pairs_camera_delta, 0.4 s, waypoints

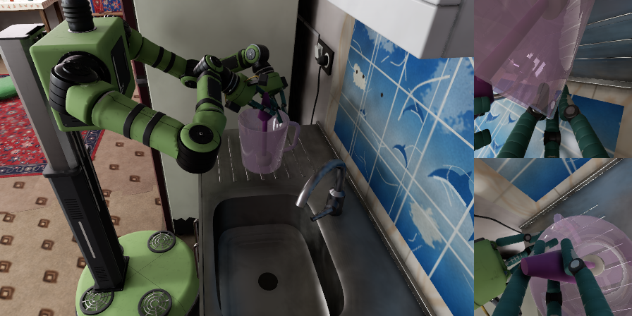R 101 -150 1000, 78 37 51, 15 68 -72, 24. L 149 -126 1062, 37 93 -6, 2 6 100, 13. Camera 826, -1 -81 -59

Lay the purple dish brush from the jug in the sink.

R: position x=+1 y=-41 z=-31 rotation rx=+0.2 ry=+0.2 rz=+0.1 grip=-24 | L: position x=+0 y=+0 z=+0 rotation rx=-0.2 ry=+0.4 rz=-0.1 grip=-5
